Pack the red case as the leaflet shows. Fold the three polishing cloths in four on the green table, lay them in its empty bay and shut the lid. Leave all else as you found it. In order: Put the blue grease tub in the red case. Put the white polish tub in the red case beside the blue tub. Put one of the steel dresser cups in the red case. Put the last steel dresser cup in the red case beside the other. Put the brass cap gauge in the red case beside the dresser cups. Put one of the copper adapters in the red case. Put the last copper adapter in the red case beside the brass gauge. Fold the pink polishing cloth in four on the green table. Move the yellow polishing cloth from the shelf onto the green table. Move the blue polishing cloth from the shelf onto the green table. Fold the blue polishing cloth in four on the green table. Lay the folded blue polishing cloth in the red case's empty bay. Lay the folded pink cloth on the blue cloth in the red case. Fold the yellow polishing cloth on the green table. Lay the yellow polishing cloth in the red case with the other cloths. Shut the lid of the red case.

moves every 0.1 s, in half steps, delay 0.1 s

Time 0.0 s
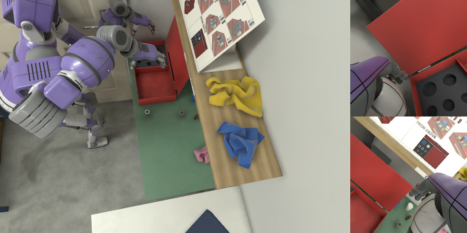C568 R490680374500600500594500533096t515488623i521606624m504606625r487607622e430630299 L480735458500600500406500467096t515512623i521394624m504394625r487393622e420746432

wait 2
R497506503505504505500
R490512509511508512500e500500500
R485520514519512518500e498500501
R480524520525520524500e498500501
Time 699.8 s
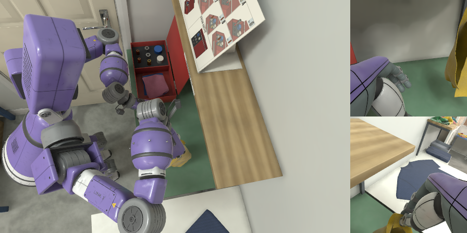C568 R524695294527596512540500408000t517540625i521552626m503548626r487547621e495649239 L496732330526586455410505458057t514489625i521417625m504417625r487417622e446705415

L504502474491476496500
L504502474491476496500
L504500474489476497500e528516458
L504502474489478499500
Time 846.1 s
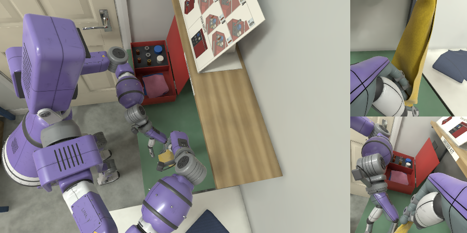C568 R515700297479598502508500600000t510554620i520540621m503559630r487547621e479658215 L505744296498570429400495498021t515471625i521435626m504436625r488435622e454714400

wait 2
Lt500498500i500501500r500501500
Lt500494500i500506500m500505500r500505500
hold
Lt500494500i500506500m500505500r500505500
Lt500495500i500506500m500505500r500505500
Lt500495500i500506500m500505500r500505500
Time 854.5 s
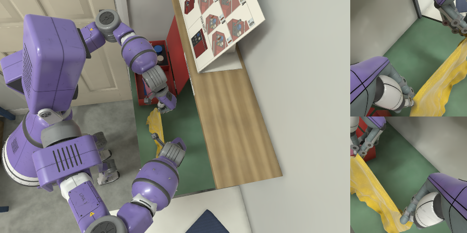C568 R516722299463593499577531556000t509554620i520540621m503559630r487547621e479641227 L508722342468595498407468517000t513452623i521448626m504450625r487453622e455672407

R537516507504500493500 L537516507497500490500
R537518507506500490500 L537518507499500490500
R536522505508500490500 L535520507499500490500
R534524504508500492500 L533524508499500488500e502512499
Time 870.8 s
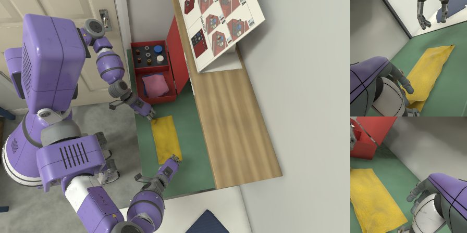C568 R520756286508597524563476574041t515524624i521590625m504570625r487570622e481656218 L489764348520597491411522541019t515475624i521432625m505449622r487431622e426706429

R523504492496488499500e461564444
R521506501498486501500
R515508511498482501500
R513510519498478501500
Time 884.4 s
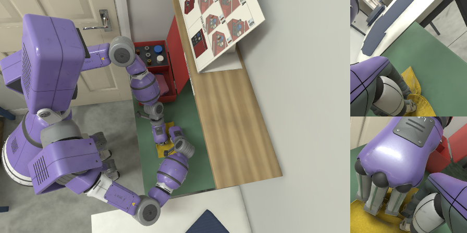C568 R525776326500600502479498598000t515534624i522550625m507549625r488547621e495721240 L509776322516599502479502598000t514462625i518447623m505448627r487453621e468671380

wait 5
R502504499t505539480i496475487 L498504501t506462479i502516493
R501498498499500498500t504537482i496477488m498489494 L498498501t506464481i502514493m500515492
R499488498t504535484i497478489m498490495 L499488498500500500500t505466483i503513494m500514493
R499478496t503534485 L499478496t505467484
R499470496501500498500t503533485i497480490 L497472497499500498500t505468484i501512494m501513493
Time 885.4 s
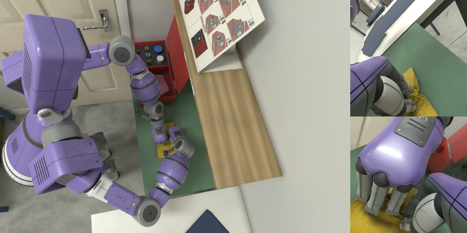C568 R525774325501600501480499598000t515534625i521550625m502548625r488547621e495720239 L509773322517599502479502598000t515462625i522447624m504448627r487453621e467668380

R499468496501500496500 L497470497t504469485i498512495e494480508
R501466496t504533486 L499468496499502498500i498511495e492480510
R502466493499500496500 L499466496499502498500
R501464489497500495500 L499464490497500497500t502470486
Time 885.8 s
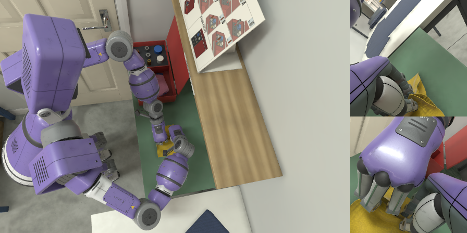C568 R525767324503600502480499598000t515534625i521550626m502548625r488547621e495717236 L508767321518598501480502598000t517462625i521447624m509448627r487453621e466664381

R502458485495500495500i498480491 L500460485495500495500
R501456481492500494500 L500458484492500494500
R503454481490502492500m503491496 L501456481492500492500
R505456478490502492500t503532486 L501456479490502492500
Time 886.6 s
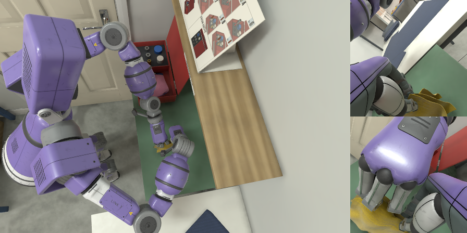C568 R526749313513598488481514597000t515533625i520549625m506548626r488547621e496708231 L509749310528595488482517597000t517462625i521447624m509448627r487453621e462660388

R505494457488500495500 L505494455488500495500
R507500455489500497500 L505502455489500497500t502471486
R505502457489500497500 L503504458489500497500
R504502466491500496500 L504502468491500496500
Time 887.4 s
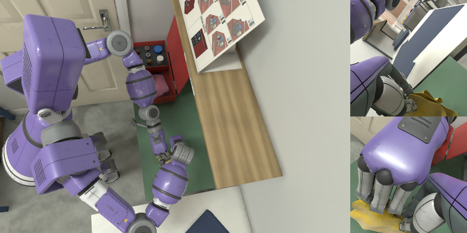C568 R527749302517596478482524595000t515533625i520549625m506548626r488547621e492703225 L511749298532593480482527595000t516461624i521446624m502449627r487453621e465671388

hold
hold
R502500499
hold
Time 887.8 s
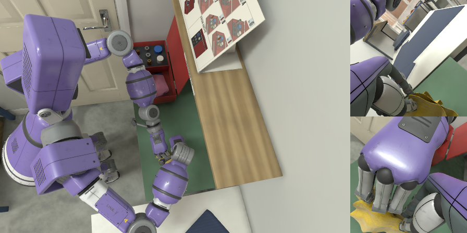C568 R527749302517596478482525595000t515533625i520549625m506548626r488547621e492704225 L511749298531593479482528594000t516461624i521446624m501449627r487453621e465671388

hold
hold
hold
hold
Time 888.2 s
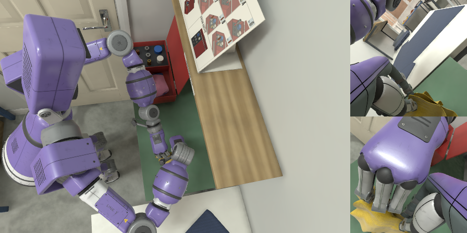C568 R527749302517596478482525595000t515533625i520549625m506548626r488547621e493704225 L511749298531593479482528594000t516461624i521446624m501449627r487453621e465671388

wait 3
R500504500496500501500 L501504502498500501500
R501508502492500500500 L501508502494500500500
R501512504487500499500 L499514504487500497500
R499518504484500500500 L500518506483500496500
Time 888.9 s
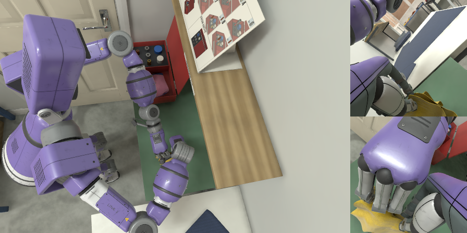C568 R527750302516595473482529594000t515533625i520549625m506548626r488547621e494705227 L511750299532591474483532593000t516461624i521446624m501449627r487453621e465677392

R498522509482500501500 L499522511481500499500
R497522513484500500500 L497524513483500498500
R497518519489500499500 L497522519489500497500
R494518526493500498500 L495520528493500498500
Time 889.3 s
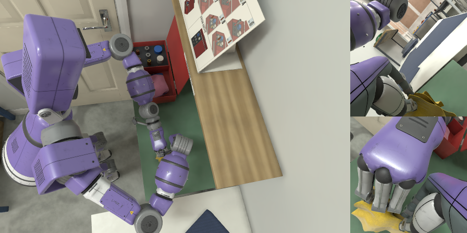C568 R526755304516591463483540590000t515533625i520549625m506548626r488547621e498708234 L510755301533587464483543589000t516461624i521446624m501449627r487453621e461691399

R494518531496500499500 L494518533
R494518533 L494518533498500501500
R495514534 L495516534
R493512535 L493514535
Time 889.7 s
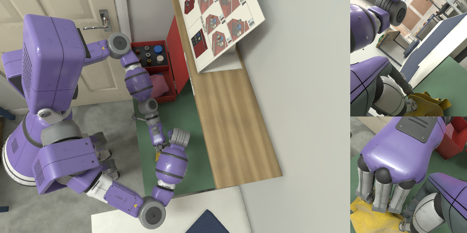C568 R525759312516591461483542589000t515533625i520549625m506548626r488547621e500711240 L509759309534586462484545588000t516461624i521446624m501450627r487453621e457695405

R491510537 L491510537
R493508537502500499500 L491506537502500501500
R493504537 L493504537504500501500
R493504535504500501500 L493506537
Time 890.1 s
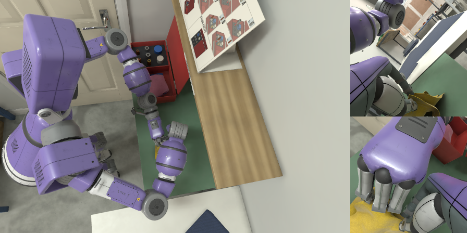C568 R524760319516591462483541590000t515533625i520549625m506548626r488547621e502714247 L508760316534587464483543589000t516461624i521446624m501450627r487453621e454693410

R493506537 L493506537502500501500
R493506537502500501500 L493504537504500501500
R493506537504498501500 L493506537504500501500
R493506535 L491508536504500501500
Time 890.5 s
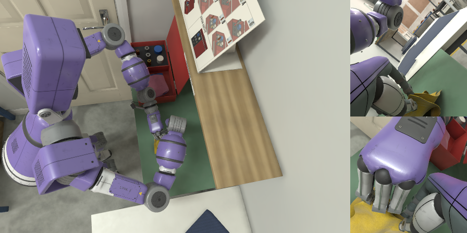C568 R522762328515592465482538591000t515533625i520549625m506548626r488547621e503717253 L506762325533588466483541590000t516461624i521446624m501450627r487453621e451691414

R492510533506500500500 L493510535505500503500
R492512533508500500500 L493512535507500502500
R492514533509500502500 L493514535509500502500
R492516533509500502500 L492514533509500502500
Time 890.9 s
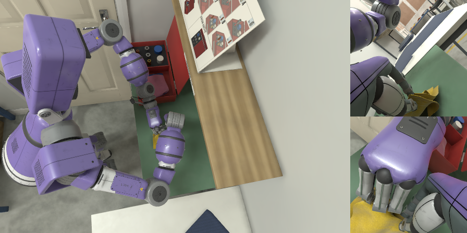C568 R520764335515594469482533592000t515533625i520549625m506548626r488547621e503719257 L505764332532590470483537591000t516461624i521446624m501450627r487453621e449688416

R494518531509500502500 L492518531509500504500
R493520529511500501500 L493522529511500503500
R494522524513500501500 L494522526513500503500
R495522522513500503500 L493520522513500503500
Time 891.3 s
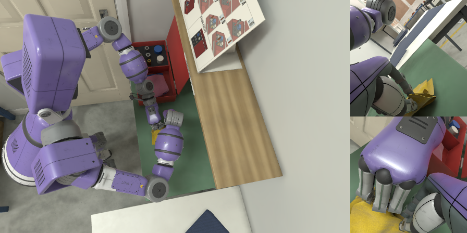C568 R519769342513597477482525595000t515533625i520549625m506548626r488547621e502723260 L503769339530593478482528594000t516461624i521446624m501450627r487453621e449685416

R496516517509500502500 L496516517509500502500
R497510511506500500500 L497510511506500500500
L498506507
hold
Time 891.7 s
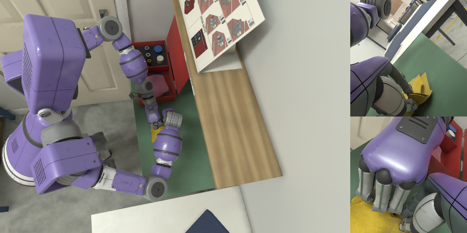C568 R518771344512597481482521596000t515533625i520549625m506548626r488547621e500725260 L502771342530594482482524595000t516461624i521446624m501450627r487453621e449683416

R500500500
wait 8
R501496502 L501494502
R499488504 L499488504501500502500
R498480509501500502500e509488504 L498480509
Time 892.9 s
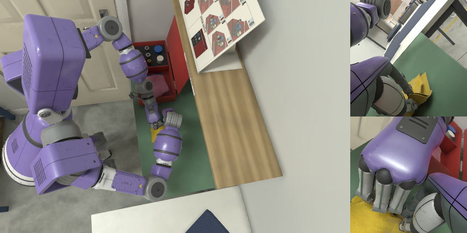C568 R518770345512597481482521596000t515533625i520549625m506548626r488547621e501724260 L503770342530594482482524595000t516461624i521446624m501450627r487453621e449682416

R499472511 L497474511
R497468511501502502500 L495468514i499512495
R497466513 L495466514502500501500
R498468515502500501500 L495468514
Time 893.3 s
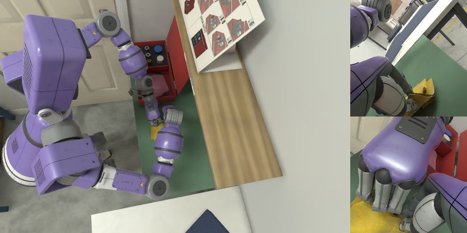C568 R518764347511598482482520596000t515533625i520549625m506548626r488547621e503722263 L502764344530594482482524596000t516461624i520446624m501450627r487453621e447675417

R498468515502500501500 L495468514
R496470517 L496470517
R495472522 L495472522501500502500
R494474526 L494474526502500501500
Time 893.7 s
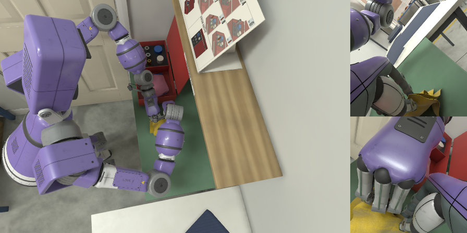C568 R517757351510598483482519597000t515533625i520549625m506548626r488547621e504720266 L501757348529594483482523596000t516461624i520446624m501450627r487453621e445668418

R494474526502500501500 L494474526
R494476526 L492476527
R494474526 L492476527
R492476527 L495476528
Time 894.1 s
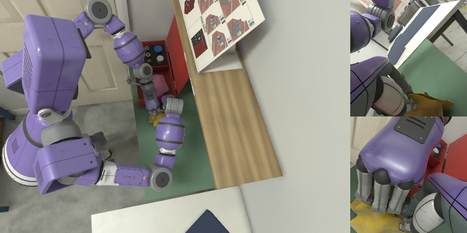C568 R516752356510598484482518597000t515533625i520549625m506548626r488547621e506718272 L500752354529594484482522596000t516461624i520446624m501450627r487453621e440662419

R495478528 L495478528502500501500
R494484531 L493482529
R494490531 L494490531
R492494533 L493494535
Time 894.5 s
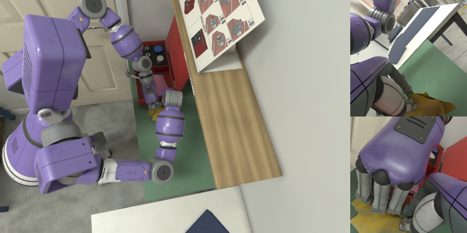C568 R514748363510598484482518597000t515533625i520549625m506548626r488547621e506716279 L498748360528595485482521596000t516461624i520446624m501450627r487453621e437658420

R493498535502500499500 L493498537e476504519
R493500535 L493500535e476512521
R493500535 L493500535e474514521
R493500535 L491500537e474510519
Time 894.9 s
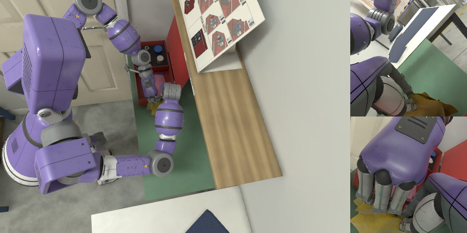C568 R513747370510598484482517597000t515533625i520549625m506548626r488547621e506716286 L497747367528595485482521596000t516461624i520446624m501450627r487453621e431659425

R493500537 L491500537e474512519
R493500537 L493500537e474516519
R493500537 L493502535e475514517
R493500535 L493502535e475516517
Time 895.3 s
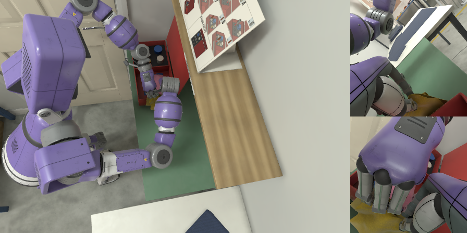C568 R511748378510598484482517597000t515533625i520549625m506548626r488547621e505715293 L495747375528595485482521596000t516461624i520446624m501450627r487453621e426662429

R495502534 L493502535e473518517
R495506534 L493506535e473522517
R493510535 L493510535e479522514
R493510535 L493512535e477524514
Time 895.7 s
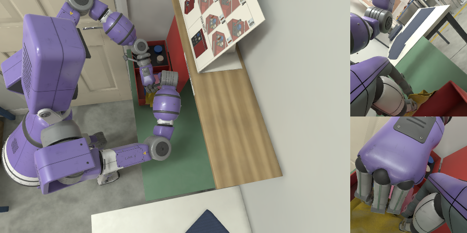C568 R510749387510598484482517597000t515533625i520549625m506548626r488547621e503714301 L494749384528595485482521596000t516461624i520446624m501450627r487453621e421667432

R494512533 L495512534e479528514
R496510532 L495510534e479528514
R494512531 L494512531e483524513
R496508524e492500517 L496508524e487520507
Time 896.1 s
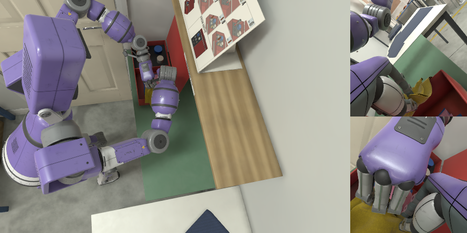C568 R509751394510598484482517597000t515533625i520549625m506548626r488547621e500713307 L493751391528595485482521596000t516461624i520446624m501450627r487453621e416673435

R497506513e495498512 L498506515e491516504
R500502506 L500502506
hold
hold
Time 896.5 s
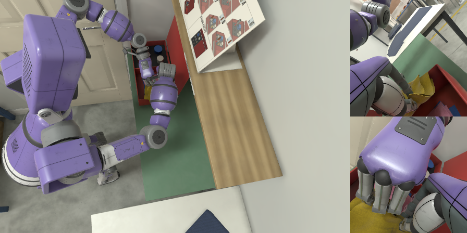C568 R508752396510598484482517597000t515533625i520549625m506548626r488547621e499713309 L492752393528595485482521596000t516461624i520446624m501450627r487453621e415675436

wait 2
R500502500 L501502502
R501506502 L499506502
R499512504 L499512504e495520503
R498516507 L498516507
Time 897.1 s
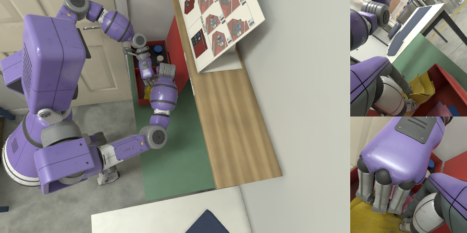C568 R508753396510598484482517597000t515533625i520549625m506548626r488547621e499713309 L492753393528595485482521596000t516461624i520446624m501450627r487453621e415677436

R498518509 L498518509499500498500
R498518509 L498518509
R498520509 L499520511e497524503
R499518511 L497520511e497526503
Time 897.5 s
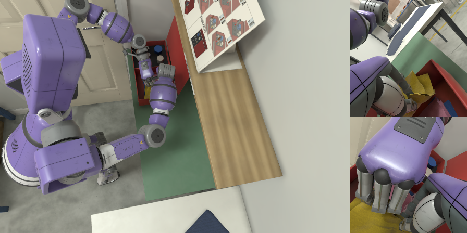C568 R508757398510598484482517597000t515533625i520549625m506548626r488547621e497715311 L492757395529594484483521596000t516461624i520446624m501450627r487453621e414681437

R499518513 L497518513
R498512515 L498512517
R496514516e490492517 L496512517
R496512517e494486516 L497512519
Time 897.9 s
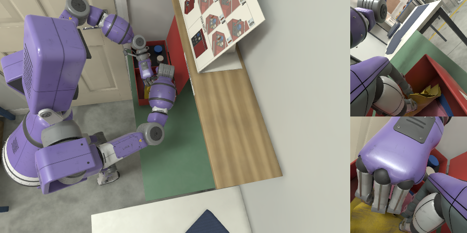C568 R507761401510598484482517597000t515533625i520549625m506548626r488547621e496715314 L491760399529594485483521596000t516461624i520446624m501450627r487453621e413683437

R497510519e494486518 L496512517
R497510519500502500500e492490519 L495510520
R497504519e493486520 L495506520
R497504519500500500500e491486521 L495506520
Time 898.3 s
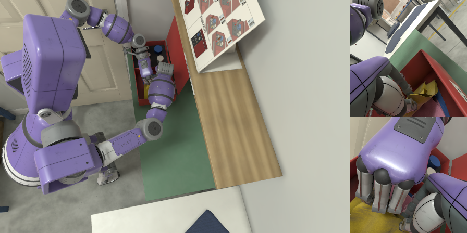C568 R506762406510598484483517597000t515533625i520549625m506548626r488547621e494712318 L491762403529594485483521596000t516461624i520446624m501450627r487453621e413685437

R497504519e489486521 L497504521
R495504522e488486524 L497502521
R497504521e488486524 L495502522
R497504521e484486525 L495504522
